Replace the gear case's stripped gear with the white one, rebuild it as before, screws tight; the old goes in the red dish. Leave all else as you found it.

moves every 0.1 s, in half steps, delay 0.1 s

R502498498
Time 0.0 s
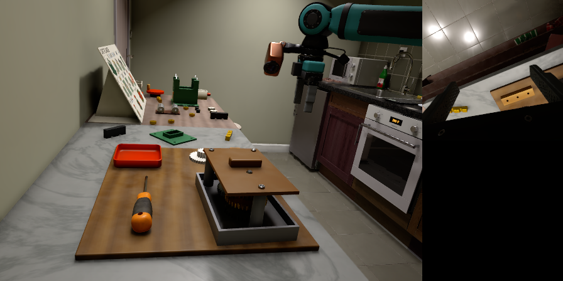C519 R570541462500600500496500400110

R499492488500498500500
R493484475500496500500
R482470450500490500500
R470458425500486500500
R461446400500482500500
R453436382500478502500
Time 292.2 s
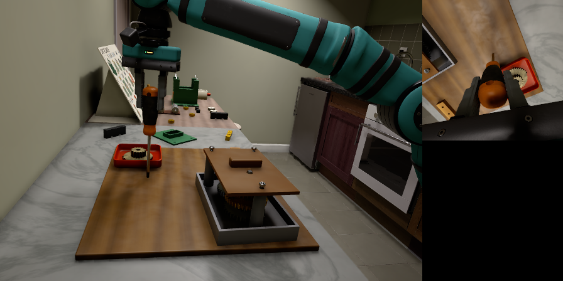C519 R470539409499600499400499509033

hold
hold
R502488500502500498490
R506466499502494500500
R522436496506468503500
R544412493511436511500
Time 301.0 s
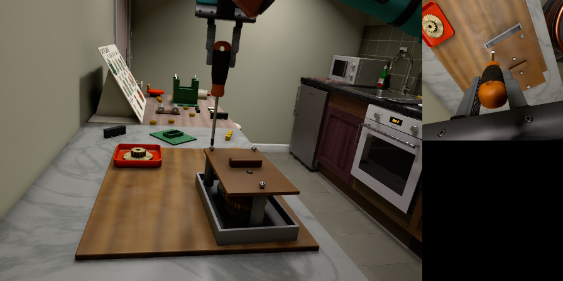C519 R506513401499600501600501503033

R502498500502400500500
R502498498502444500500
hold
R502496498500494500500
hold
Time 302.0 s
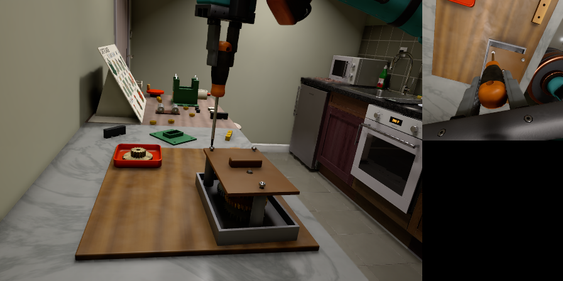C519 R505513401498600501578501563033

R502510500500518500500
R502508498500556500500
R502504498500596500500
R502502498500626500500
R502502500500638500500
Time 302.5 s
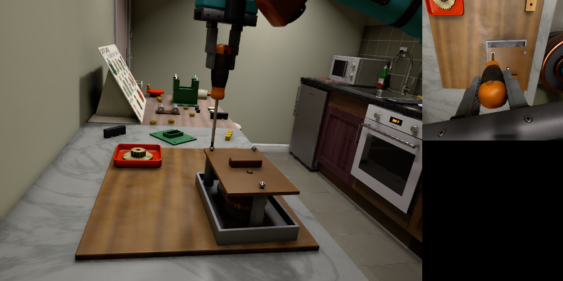C519 R506514401499600502595500532033

R502502500498642500500
R502502500498644500500
R502502500500644500500
R502502498500642500500
R502502498500642500500
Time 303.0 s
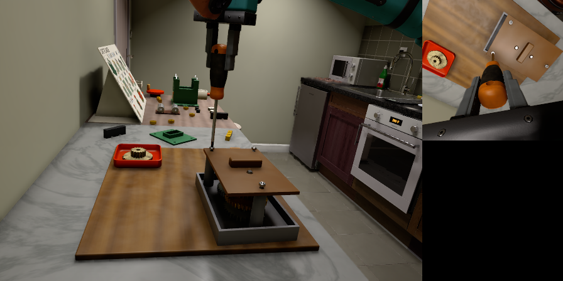C519 R505514401501600501576500435033

R504502500500642502500
R504502500500644502500
R504502498500642500500
R502502498500642500500
R502502498500642500500
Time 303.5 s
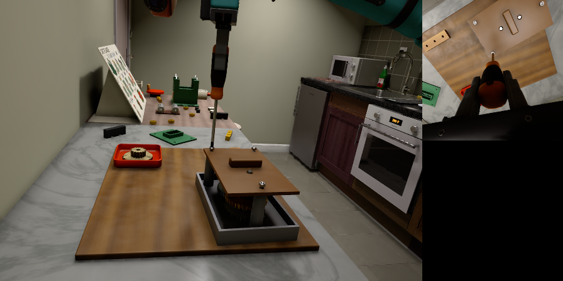C519 R506514401501600500482500402033

R502502498500644500500
R502502498500644500500
R502504498500642500500
R502504498500642500500
R502504500500642500500
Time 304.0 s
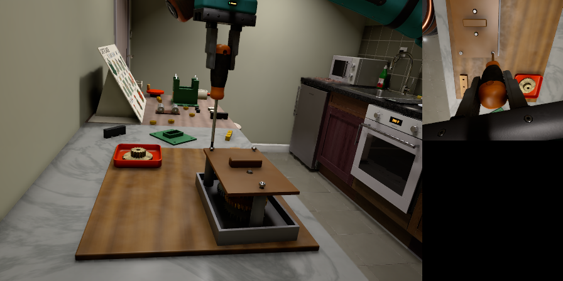C519 R506514401500600499406500466033

R500504500500644498500
R500504500498642498500
R500504500500642498500
R502502498500638500500
R502494498500602500500
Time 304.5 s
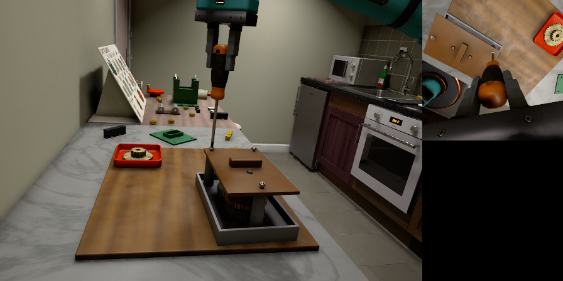C519 R506514401499600499423500564033

R502486500500552500500
R502484500500480500500
R502486500500420500500
R504492500500382500500
R502496500500368500500
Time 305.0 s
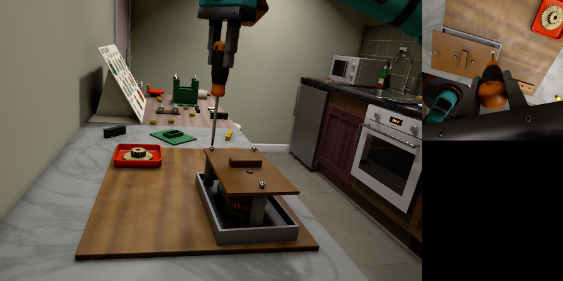C519 R505513401499600499427500568033

R502496500500366502500
R504496498500364502500
R504496498500364502500
R504498498500364500500
R502498500500364500500
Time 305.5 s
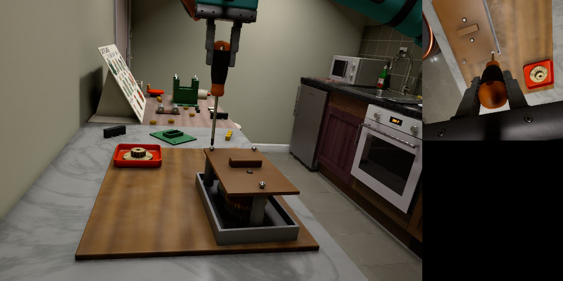C519 R506513401500600498403500476033

R502498500500364500500
R502498500500364502500
R504496500500364502500
R504496500500364500500
R504496498500364500500
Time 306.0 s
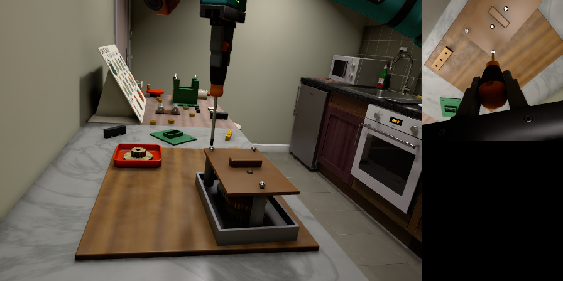C519 R506513401501600500468500405033

R502498498500364500500
R502498498498364500500
R502498500500364500500
R502498500500364500500
R502498500500362500500
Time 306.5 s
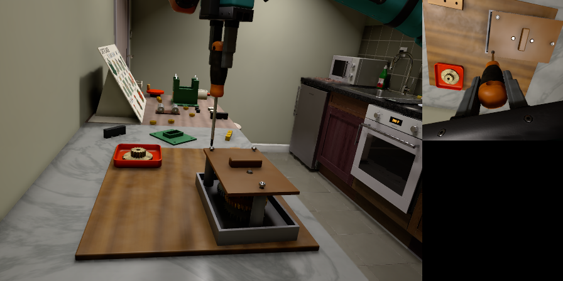C519 R506513401501600501562501422033

R502496500500362500500
R502496500500364500500
R502498500502364500500
R502498498502364500500
R502498498502364500500
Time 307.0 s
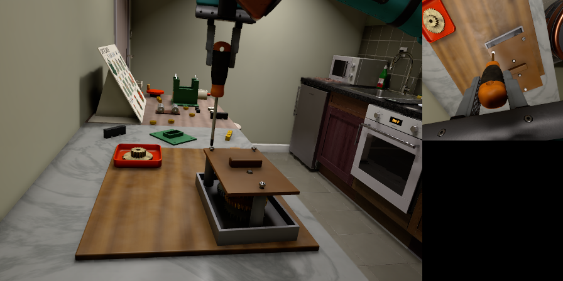C519 R506513401499600501599501511033

R502498498500396498500
R502498500500438498500
hold
hold
hold
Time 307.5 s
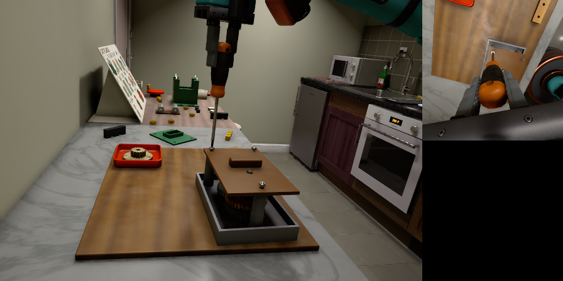C519 R505513401499600501578500563033

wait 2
R502500498
R502504498502504502500
R502508498502518500500
R504506500500556500500
R502504500500596500500
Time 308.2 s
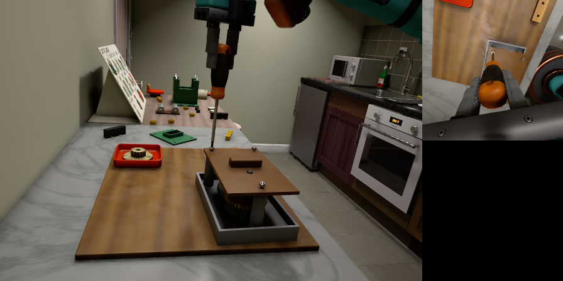C519 R505514401499600501581500558033

R502502500500626500500
R502502500500638500500
R502502500500642500500
R504502500500642502500
R504502500500642500500
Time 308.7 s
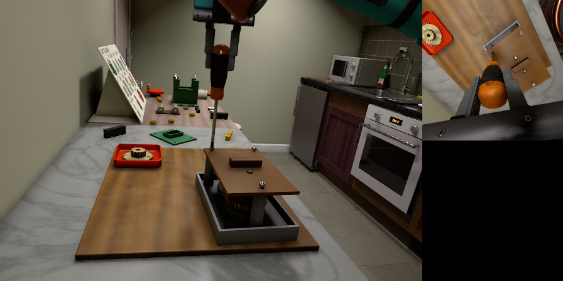C519 R505514401501600502596500471033

R504502500500642500500
R502502500500642500500
R502502498500642500500
R502502498500642500500
R502502498500642500500
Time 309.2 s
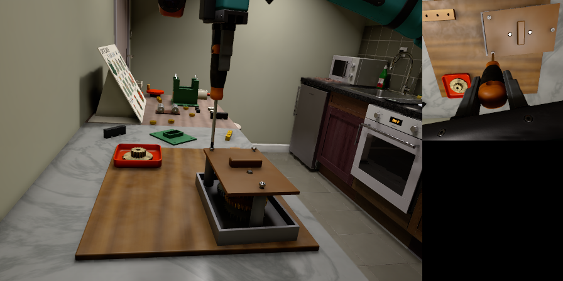C519 R506514401502600500523500403033

R502502498500642500500
R502502498500642500500
R502502498500642500500
R502502498500644500500
R502502498500644500500
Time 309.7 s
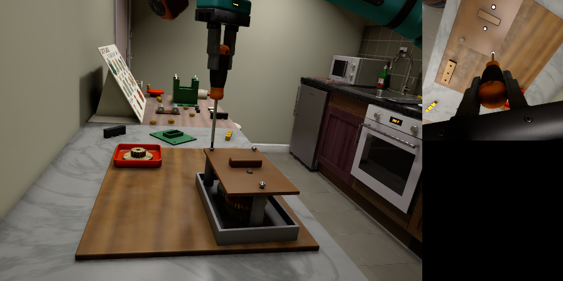C519 R506514401501600499428500431033

R502502498500642500500
R502502498500642500500
R502502498500642500500
R502502500500642500500
R502502500500642500500
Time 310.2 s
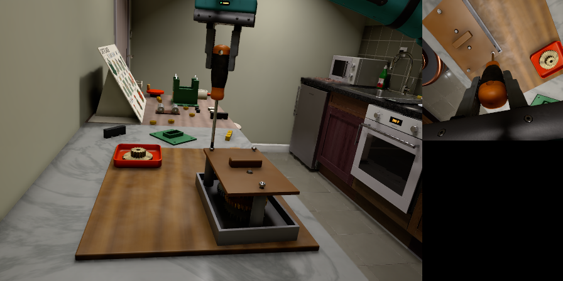C519 R506514401499600498404500528033

R500500500500638500500
R500492500500600500500
R500484500500550500500
R502482500500480500500
R504486500500422500500
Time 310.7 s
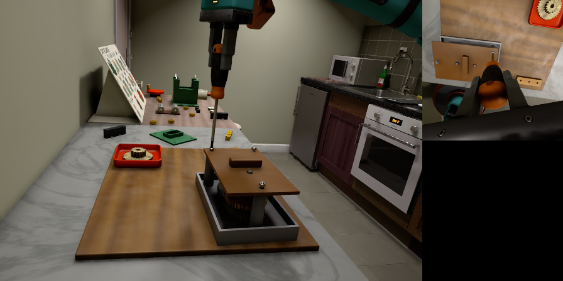C519 R505513401499600499447500585033

R504494498500382500500
R502496498500368500500
R504496500500366502500
R504496500500364502500
R504498500500364502500
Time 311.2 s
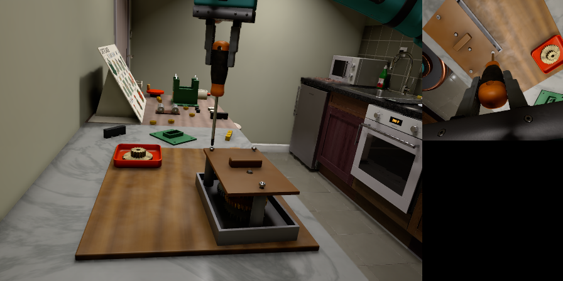C519 R505513401500600498401500517033

R504498498500364502500
R502498498500364500500
R502496500500364500500
R502496500500364500500
R502498500500364500500
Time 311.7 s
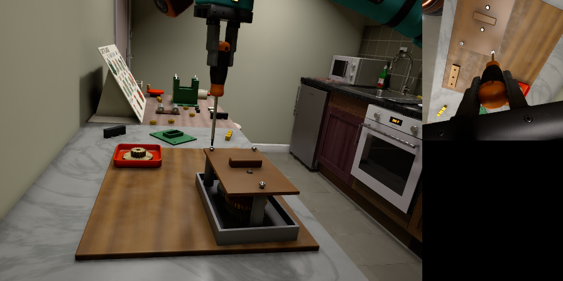C519 R505513401501600499433500426033

R504498498500364500500
R504498498498364500500
R502498500498364500500
R502496500498362500500
R502496500500362500500
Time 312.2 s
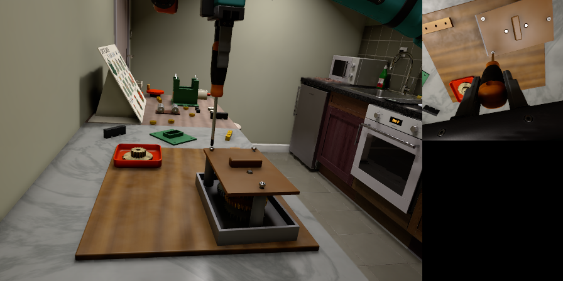C519 R505513401501600500527500404033

R502496500500364500500
R502498500500364500500
R502498500500364500500
R502498498500364500500
R502496498500364500500
